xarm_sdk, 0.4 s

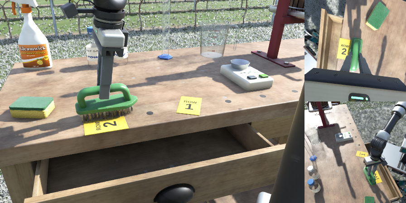R 218 567 954, -2 17 -99, 67 74 11, 25. Camera -245 177 1230, 78 42 -46, 47 -88 0
arm.set_servo_cartesian([218.3, 567.2, 953.6, 173.6, -7.5, 138.7])
arm.set_gripper_position(168)

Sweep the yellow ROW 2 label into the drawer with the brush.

arm.set_servo_cartesian([189.3, 531.0, 958.1, 174.1, -7.4, 138.8])
arm.set_gripper_position(3)
